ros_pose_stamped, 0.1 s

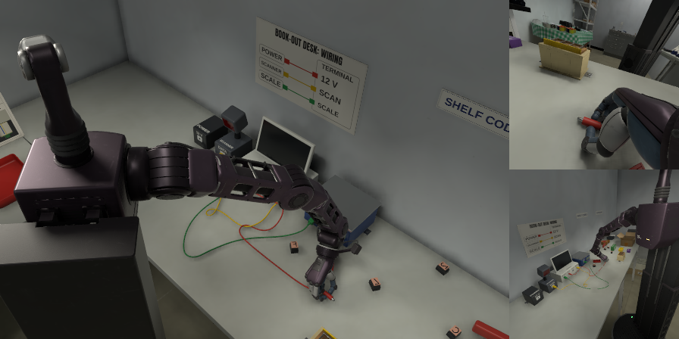R 76 -540 -2, -37 -25 -89, -55 83 0, 6, tips 14 23 90, 15 46 92, 6 36 62, -8 34 55, -17 32 50. Base. Camera -620 -258 1139, 73 -8 -68, -10 -100 1
pose: {position: {x: 0.0763, y: -0.5395, z: -0.0018}, orientation: {x: 0.280, y: -0.932, z: 0.067, w: 0.220}}
gripper: {position: 0.0057}
thumb: {thumb_x: 0.0144, thumb_y: 0.0230, thumb_z: 0.0904}
index: {index_x: 0.0155, index_y: 0.0465, index_z: 0.0920}
middle: {middle_x: 0.0055, middle_y: 0.0362, middle_z: 0.0623}
ring: {ring_x: -0.0083, ring_y: 0.0337, ring_z: 0.0553}
little: {little_x: -0.0175, little_y: 0.0322, little_z: 0.0495}
base: {forward: 0.0000, left: 0.0000, turn_left: 0.000}

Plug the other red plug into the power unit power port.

pose: {position: {x: 0.0763, y: -0.5397, z: -0.0020}, orientation: {x: 0.280, y: -0.932, z: 0.067, w: 0.220}}
gripper: {position: 0.0046}
thumb: {thumb_x: 0.0141, thumb_y: 0.0220, thumb_z: 0.0905}
index: {index_x: 0.0165, index_y: 0.0415, index_z: 0.0910}
middle: {middle_x: 0.0055, middle_y: 0.0362, middle_z: 0.0624}
ring: {ring_x: -0.0083, ring_y: 0.0336, ring_z: 0.0553}
little: {little_x: -0.0176, little_y: 0.0322, little_z: 0.0493}
base: {forward: 0.0002, left: 0.0001, turn_left: 0.000}
